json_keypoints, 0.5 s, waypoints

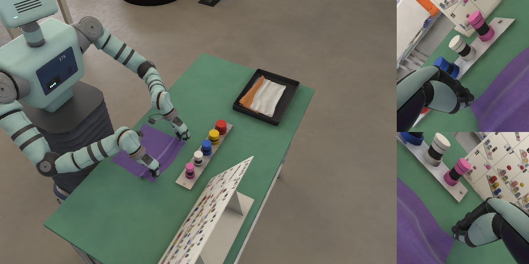R 585 -88 39, -2 0 -100, 100 -1 -2, 0, tips 12 36 104, 19 41 105, 3 41 104. L 588 118 39, -2 0 -100, -100 1 2, 0, tips 9 -39 103, 19 -40 105, 3 -50 105. Base. Camera 1078 -609 1103, -31 57 -76, 88 48 0
{"right": {"points": [587.5, -87.8, 159.0, 575.3, -88.1, 39.2, 595.3, -88.3, 38.9], "thumb": [11.7, 35.8, 103.6], "index": [19.1, 41.3, 105.2], "middle": [2.8, 40.7, 104.3]}, "left": {"points": [589.5, 118.4, 158.7, 577.6, 118.2, 38.8, 597.6, 117.9, 38.5], "thumb": [9.4, -39.1, 102.8], "index": [19.0, -40.4, 105.0], "middle": [3.1, -50.2, 104.8]}, "base": [0.0, 0.0, 0.000]}

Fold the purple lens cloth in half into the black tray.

{"right": {"points": [584.3, -88.5, 159.9, 567.3, -88.7, 40.2, 596.7, -89.1, 39.6], "thumb": [10.4, 27.5, 103.4], "index": [20.1, 52.1, 107.1], "middle": [2.6, 47.5, 105.6]}, "left": {"points": [587.1, 118.2, 159.2, 571.7, 117.9, 39.5, 598.6, 117.6, 39.0], "thumb": [11.8, -29.3, 103.8], "index": [19.6, -49.5, 106.0], "middle": [3.1, -48.4, 104.9]}, "base": [-0.1, -0.2, 0.000]}
